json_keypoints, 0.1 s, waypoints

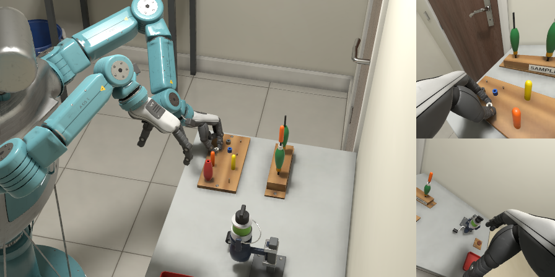R 567 3 325, 0 0 -100, 100 0 0, 96, tips 15 -12 123, 21 106 124, 4 106 125. L 544 362 27, 40 -14 -91, -34 -94 0, 1, tips 16 -34 125, 16 -58 126, 7 -44 68. Camera 1115 -1017 1374, -30 69 -66, 91 40 1
{"right": {"points": [567.2, 2.8, 445.5, 509.2, 2.9, 325.5, 625.2, 2.9, 325.5], "thumb": [15.0, -12.0, 123.1], "index": [21.2, 105.6, 124.3], "middle": [4.0, 106.3, 125.3]}, "left": {"points": [496.0, 379.0, 135.8, 540.2, 351.6, 27.1, 547.5, 371.7, 27.1], "thumb": [15.9, -34.3, 124.6], "index": [16.1, -57.8, 126.2], "middle": [6.5, -43.6, 68.2]}}

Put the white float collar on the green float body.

{"right": {"points": [567.2, 2.9, 445.4, 509.2, 2.9, 325.4, 625.2, 2.9, 325.4]}, "left": {"points": [496.6, 378.1, 150.2, 540.5, 352.2, 41.0, 547.2, 371.1, 41.1], "thumb": [15.9, -39.5, 123.3], "index": [16.8, -52.5, 124.8], "middle": [6.5, -43.4, 68.5]}}
